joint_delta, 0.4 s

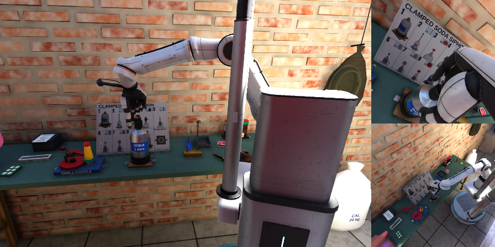R joints -91 25 81 -60 77 63, 172 659 247, 0 0 -100, 94 34 0, 48, tips 21 18 177, 22 114 178, 9 62 105, -14 57 94, -30 55 84. Torso joints 470. Base. Camera -720 150 586, 91 24 -33, 25 -97 1

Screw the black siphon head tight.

R507492511501492501501t500500500i499502500m500500500r500500500l500500500 B500500500
